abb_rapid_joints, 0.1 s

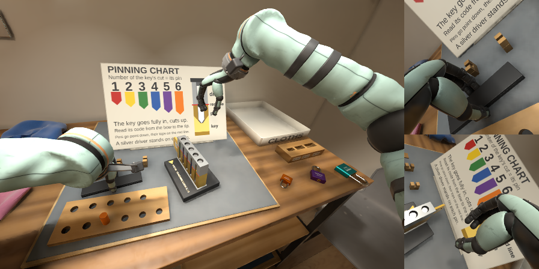R joints 117 66 -68 81 128 -91 40, 631 -163 189, -9 1 -100, 84 54 -7, 27, tips 12 20 105, 18 59 105, 4 60 106. L joints 111 58 -82 115 93 -103 129, 569 102 23, 2 0 -100, -98 -20 -2, 29, tips 12 -14 106, 19 -55 105, 3 -57 106. Torso joints 110. Base. Head -16 17. Camera 255 -26 375, 78 -26 -56, -26 -96 9
T_ROB_R: MoveAbsJ [117.1,65.9,-67.6,81.3,128.2,-90.7,40.4], vmax, fine, tool0;
T_ROB_R: g_MoveTo 27.2;
T_ROB_R: Set_thumb [12.1,19.6,105.0];
T_ROB_R: Set_index [17.9,59.2,105.4];
T_ROB_R: Set_middle [3.9,59.7,105.5];
T_ROB_L: MoveAbsJ [111.5,57.7,-82.2,115.1,93.1,-102.5,128.9], vmax, fine, tool0;
T_ROB_L: g_MoveTo 29.0;
T_ROB_L: Set_thumb [12.3,-14.2,105.6];
T_ROB_L: Set_index [19.2,-54.9,105.0];
T_ROB_L: Set_middle [3.5,-56.7,105.6];
Set_torso [110.0];
Set_base [0.0,0.0,0.0];
Set_head [-15.7,16.6];

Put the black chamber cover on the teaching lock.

T_ROB_R: MoveAbsJ [117.2,65.9,-67.6,81.3,128.2,-90.8,40.4], vmax, fine, tool0;
T_ROB_R: g_MoveTo 27.4;
T_ROB_R: Set_thumb [12.3,19.3,105.1];
T_ROB_R: Set_index [17.8,59.3,105.4];
T_ROB_L: MoveAbsJ [112.0,57.7,-82.2,115.0,93.2,-102.9,129.1], vmax, fine, tool0;
T_ROB_L: g_MoveTo 12.6;
T_ROB_L: Set_thumb [15.1,-25.0,104.5];
T_ROB_L: Set_index [17.7,-54.4,104.0];
T_ROB_L: Set_middle [3.4,-56.6,105.6];
Set_base [0.1,0.0,0.0];
